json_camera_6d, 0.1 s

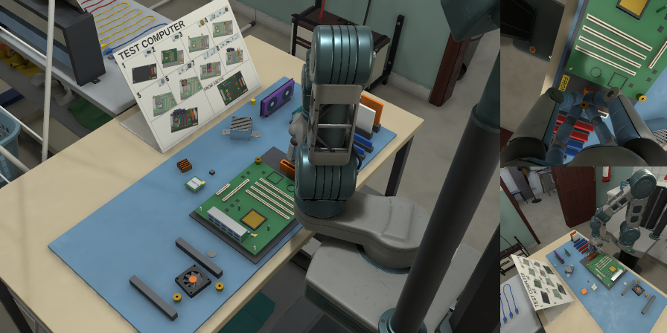R 146 -9 1375, -1 69 72, -45 -65 62, 13, tips 0 -15 157, 15 0 157, 0 17 157, -16 0 157. Base. Camera 1070, 1 -70 -72
{"arm": {"position": [0.146, -0.009, 1.375], "rotation": [-0.893, 0.317, -0.319, -0.450, -0.648, 0.615], "gripper": 0.013, "thumb": [0.000, -0.015, 0.157], "index": [0.015, 0.000, 0.157], "middle": [0.000, 0.017, 0.157], "ring": [-0.016, 0.000, 0.157]}, "base": [0.000, 0.000, 0.000]}

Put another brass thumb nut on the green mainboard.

{"arm": {"position": [0.151, 0.022, 1.347], "rotation": [-0.743, 0.477, -0.471, -0.670, -0.532, 0.518], "gripper": 0.000, "thumb": [0.000, -0.005, 0.153], "index": [0.001, 0.000, 0.150], "middle": [0.000, 0.002, 0.150], "ring": [-0.003, 0.000, 0.150]}, "base": [0.000, 0.000, 0.000]}
